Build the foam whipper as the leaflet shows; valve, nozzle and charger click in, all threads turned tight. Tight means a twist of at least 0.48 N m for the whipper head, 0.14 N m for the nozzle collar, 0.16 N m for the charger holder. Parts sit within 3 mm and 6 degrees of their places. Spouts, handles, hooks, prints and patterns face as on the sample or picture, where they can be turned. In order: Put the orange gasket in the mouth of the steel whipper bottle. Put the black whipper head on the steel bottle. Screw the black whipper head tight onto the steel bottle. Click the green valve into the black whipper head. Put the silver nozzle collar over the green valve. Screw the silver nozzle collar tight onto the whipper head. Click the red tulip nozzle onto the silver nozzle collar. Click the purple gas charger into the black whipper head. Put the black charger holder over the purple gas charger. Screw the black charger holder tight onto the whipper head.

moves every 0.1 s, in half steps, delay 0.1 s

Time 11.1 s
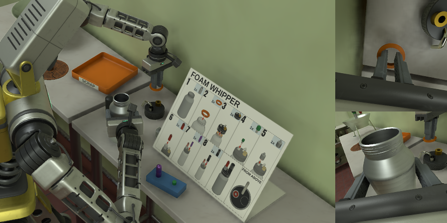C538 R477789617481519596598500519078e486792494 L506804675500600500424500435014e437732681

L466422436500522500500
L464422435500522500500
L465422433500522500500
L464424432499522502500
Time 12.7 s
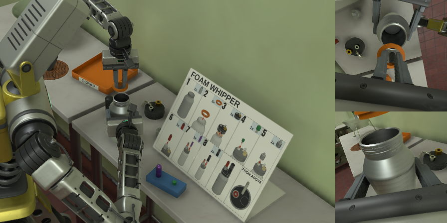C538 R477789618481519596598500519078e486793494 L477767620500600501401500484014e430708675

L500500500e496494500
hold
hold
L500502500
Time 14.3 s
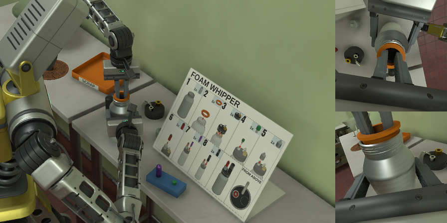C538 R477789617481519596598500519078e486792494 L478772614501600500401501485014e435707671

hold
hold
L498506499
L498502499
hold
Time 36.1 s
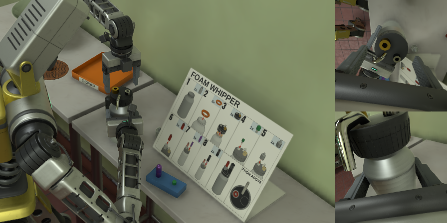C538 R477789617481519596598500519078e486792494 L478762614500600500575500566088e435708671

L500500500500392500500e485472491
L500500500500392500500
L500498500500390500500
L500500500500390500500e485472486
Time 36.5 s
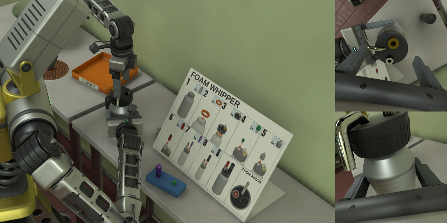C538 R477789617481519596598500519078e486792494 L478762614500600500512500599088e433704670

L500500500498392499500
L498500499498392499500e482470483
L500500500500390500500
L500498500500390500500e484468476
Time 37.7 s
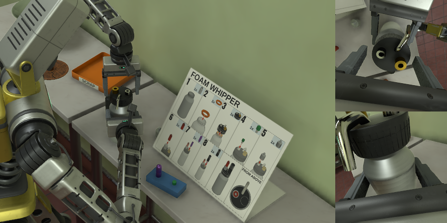C538 R477789617481519596598500519078e486792494 L478769614500600500401500484088e428692661

L500506500
hold
hold
L500500500500500500474
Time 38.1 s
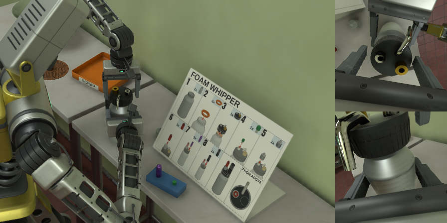C538 R477789617481519596598500519078e486792494 L478772614500600500401500485088e429692661

hold
hold
L500500500
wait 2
L500500500500546500500
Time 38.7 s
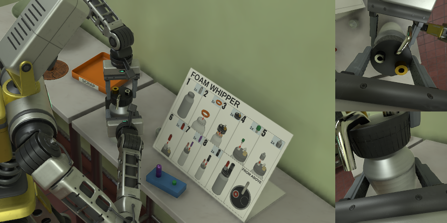C538 R477789617481519596598500519078e486792494 L478772614500600500401500485071e429692661

L500500500500592500500
L500502500500608500500e512530526
L500502500500608500500
L500502500500610500500
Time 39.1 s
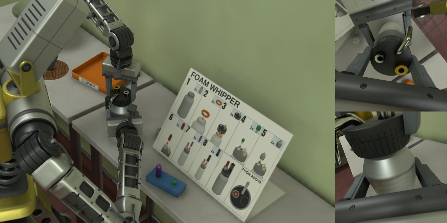C538 R477789617482519596598500519078e486792493 L478772614500600500408500538071e431697665

L500502500500610500500e510528518
L500502500500610500500
L500502500500610500500
L500502500500608500500e511526513
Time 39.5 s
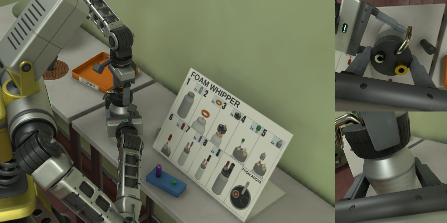C538 R477789617482519597598500519078e486793494 L478772614500600500466500594071e434704669

L500502500500608500500
L501502498500610500500e512524507
L501502498500610500500
L501502498500610500500e509522508
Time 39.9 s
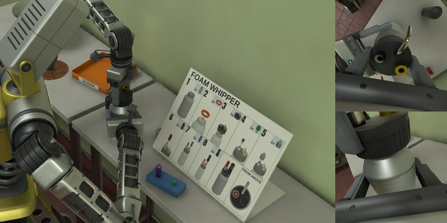C538 R477789617482519597598500519078e486792493 L478772614500600500547500588071e436710672

L500502500500610500500
L501502498500610500500
L501502498500610500500e509520505
L501502498500610500500
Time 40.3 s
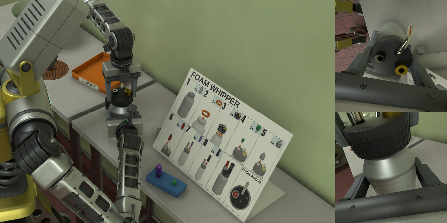C538 R477789617482519597598500519078e486792493 L478772614500600500597500525071e438715674

L501502498500610500500
L500502500500610500500e505516503
L498502499500610500500
L498502499500608500500
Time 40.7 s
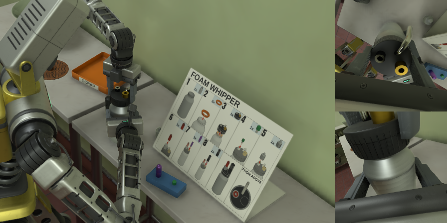C538 R477789617482519597598500519078e486792493 L478772614500600500583500445071e440719675

L500502500500608500500
L500502500500610500500e505516503
L500502500500610500500
L498502499500610500500
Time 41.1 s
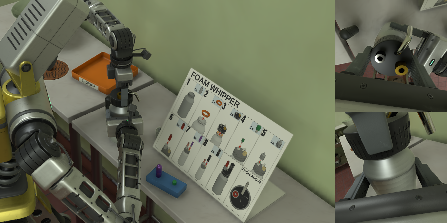C538 R477789617482519596598500519078e486792494 L478772614500600500516500401071e441724675

L500502500500610500500e507518500
L500502500500610500500
L500502500500602500500
L500500500500564500500e502506501
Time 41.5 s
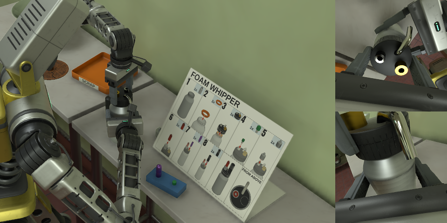C538 R477789617482519597598500519078e486792494 L478772614500600500437500422071e443728676

hold
L500500500500504500500
hold
hold
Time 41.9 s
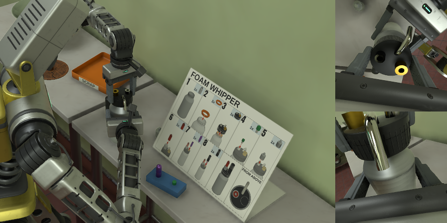C538 R477789617482519597598500519078e486792494 L478772614500600500418500443071e443729676

L500500500500500500517
hold
hold
hold
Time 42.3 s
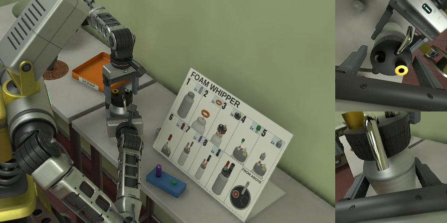C538 R477789617481519596598500519078e486792494 L478772614500600500418500443088e443729676

L500496500
L500476500
L500456500
L498456499
L500466500500492500500
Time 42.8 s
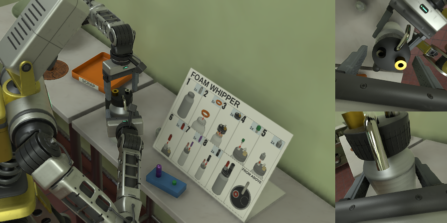C538 R477789617481519596598500519078e486792494 L478767614500600500418500443088e443727675

L500482500500456500500
L500494500500416500500e491480499
L499500502500398500500
L500500500500396500500e488476500
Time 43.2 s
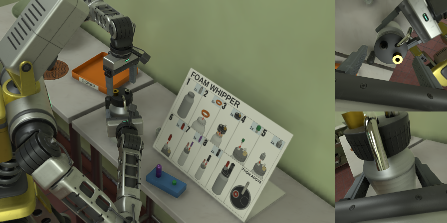C538 R477789617481519596598500519078e486792494 L478763613500600500441500419088e442723674

L500500500500396500500
L500500500500394500500e489478498
L500500500500394500500
L500500500500396500500e488478497
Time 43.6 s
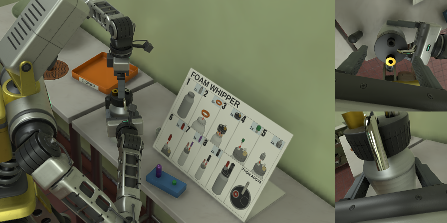C538 R477789617481519596598500519078e486792494 L478763614500600500517500401088e440718674

L500500500500396500500
L500500500500394500500e489476496
L500500500500394500500
L500500500500396500500
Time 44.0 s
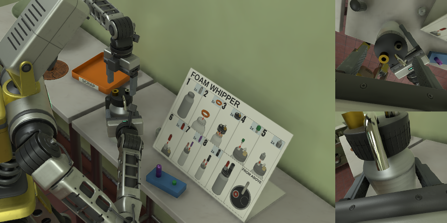C538 R477789617481519596598500519078e486792494 L478763614500600500582500443088e438713673

L500500500500396500500e488476493
L498500499500396500500
L500498500500396500500e486474492
L500500500500394500500
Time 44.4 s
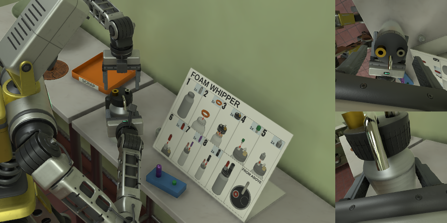C538 R477789617481519596598500519078e486792494 L478763614500600500598500519088e435708672

L500500500500394500500e486474489
L500500500500396500500
L500498500500396500500e485472486
L500500500500396500500
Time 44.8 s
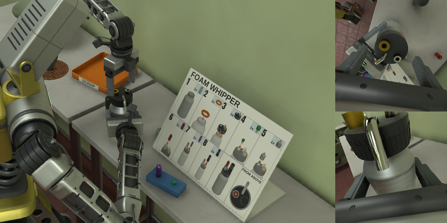C538 R477789617481519596598500519078e486793494 L478763614500600500554500584088e432703669

L500500500500396500500e486472485
L500500500500394500500
L498500499500394500500e483470481
L499500502500396500500
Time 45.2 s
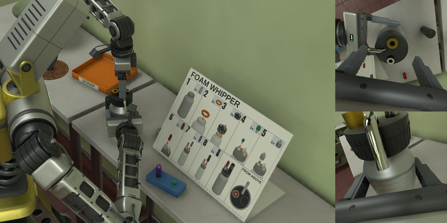C538 R477789617481519596598500519078e486792494 L478763614500600500477500597088e429696665

L500500500500396500500
L500502500498402499500e492488490
L500518500500440500500
L500536500500480500500
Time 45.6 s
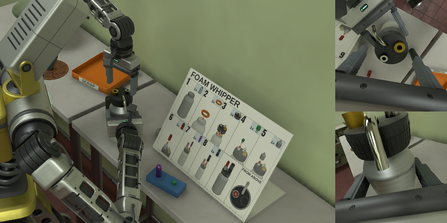C538 R477789617481519596598500519078e486792494 L478763613500600500415500553088e427692662

L500542500
L500536500
L500524500
L500512500
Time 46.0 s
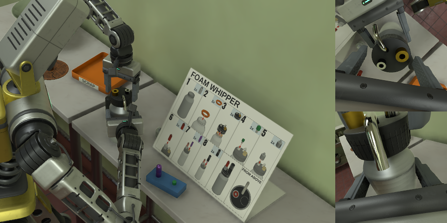C538 R477789617481519596598500519078e486792494 L478772614500600500411500546088e430694662

hold
hold
L500500500500500500475
hold
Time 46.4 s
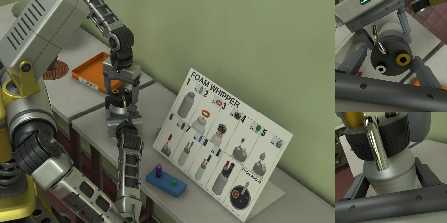C538 R477789617481519596598500519078e486792494 L478773614500600500411500546088e430694662

hold
hold
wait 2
L500500500500544500490
L500500500500588500500e509524520
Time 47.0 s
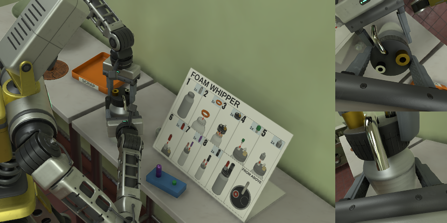C538 R477789617481519596598500519078e486792494 L478773614500600500411500546070e430694662

L500500500500602500500
L500500500500602500500
L500500500500602500500e510526518
L500500500500604500500
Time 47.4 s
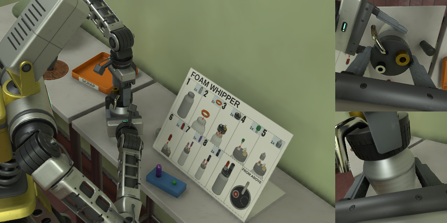C538 R477789617482519597598500519078e486793494 L478773614500600500463500593070e433700667

L500500500500604500500
L500500500500604500500e508524514
L500500500500604500500
L501500498500602500500e508520510
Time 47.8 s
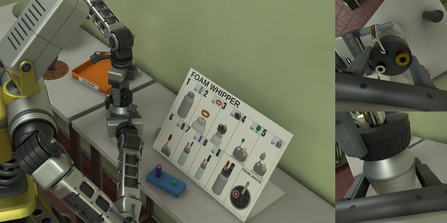C538 R477789617482519596598500519078e486793494 L478773614500600500540500592070e435706670

L500500500500602500500
L500500500500604500500
L500500500500604500500e507520509
L500500500500604500500
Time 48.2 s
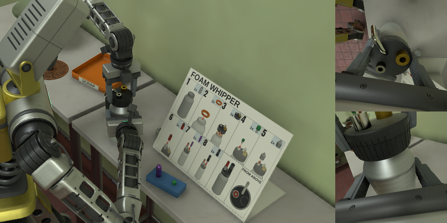C538 R477789617482519597598500519078e486793494 L478773614500600500593500537070e437712673

L500500500500604500500
L500500500500602500500e505518508
L500500500500602500500
L498500499500604500500
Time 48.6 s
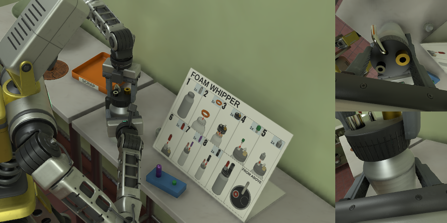C538 R477789617482519596598500519078e486792494 L478773614500600500592500461070e438716674

L498500499500604500500e507518504
L500500500500604500500
L500500500500604500500
L500500500500604500500e506516501
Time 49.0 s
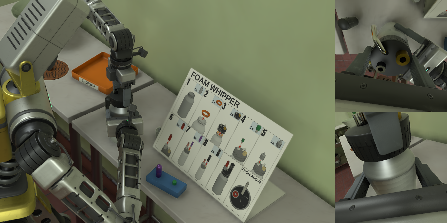C538 R477789617482519596598500519078e486792493 L478773614500600500537500407070e440720675

L500500500500602500500
L500500500500600500500
L500500500500582500500e504512500
L500500500500560500500
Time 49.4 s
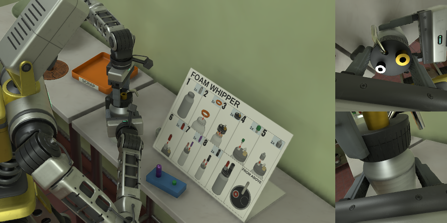C538 R477789617482519596598500519078e486792494 L478773614500600500461500408070e441725676

L500500500500544500500
L500500500500530500500
L500500500500516500500
hold
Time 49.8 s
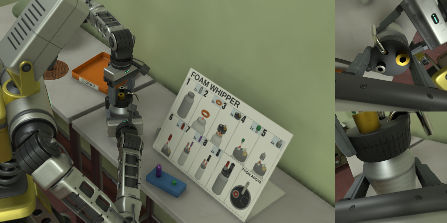C538 R477789617482519596598500519078e486792494 L478773614500600500431500427070e442726676

hold
L500500500500500500518
hold
hold
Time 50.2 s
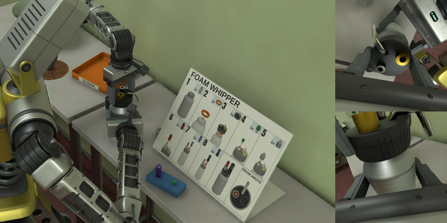C538 R477789617482519596598500519078e486792494 L478773614500600500430500429075e442726676

hold
L500496500
L498476499
L498456499
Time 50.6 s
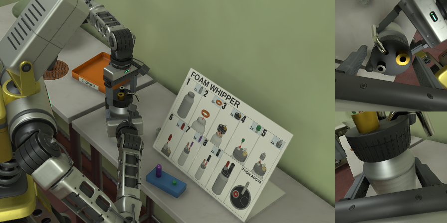C538 R477789617481519596598500519078e486792494 L478772614500600500430500429088e442726676

L500454500e494472494
L500464500500492500500
L500482500500456500500
L502498501500424500500
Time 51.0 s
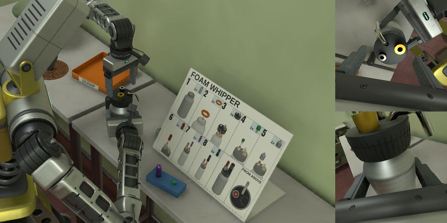C538 R477789617481519596598500519078e486792494 L478763614500600500435500424088e441721675

L500520500500442500500
L500536500
L500542500e500510504
L500536500500500500500e501508503
